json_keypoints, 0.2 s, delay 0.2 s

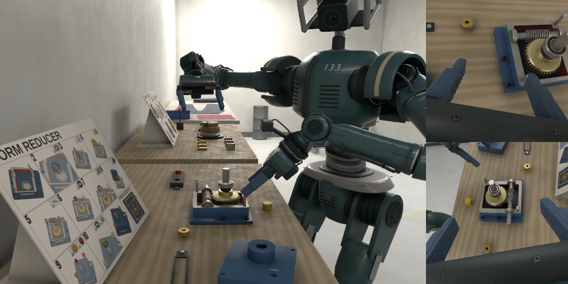R 382 -207 279, 21 74 -65, 96 -27 0, 110. L 429 98 118, 46 -54 -70, -75 -66 1, 80. Base. Camera 958 761 392, -52 -83 -20, -85 53 1
{"right": {"points": [357.6, -295.4, 356.9, 319.8, -189.3, 279.8, 444.9, -224.9, 279.2]}, "left": {"points": [373.8, 162.2, 202.8, 391.7, 64.8, 118.7, 467.0, 130.4, 117.9]}, "base": [0.0, 0.0, 0.000]}

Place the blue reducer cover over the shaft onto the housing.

{"right": {"points": [357.6, -295.5, 357.4, 319.2, -189.7, 280.1, 444.5, -224.5, 279.8]}, "left": {"points": [385.3, 231.8, 192.1, 432.3, 144.8, 107.7, 483.8, 230.4, 107.2]}, "base": [0.0, 0.2, 0.000]}
